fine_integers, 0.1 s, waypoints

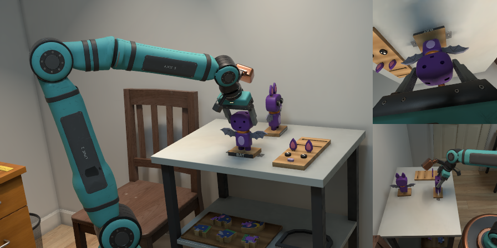R 422 -351 126, 44 -10 -89, 22 98 0, 84. Camera -1239 -808 642, 89 36 -28, 35 -93 -10
42212,-35076,12611,2990,26612,-652,8444

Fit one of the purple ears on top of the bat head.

42103,-35100,12840,2992,26676,-648,8444
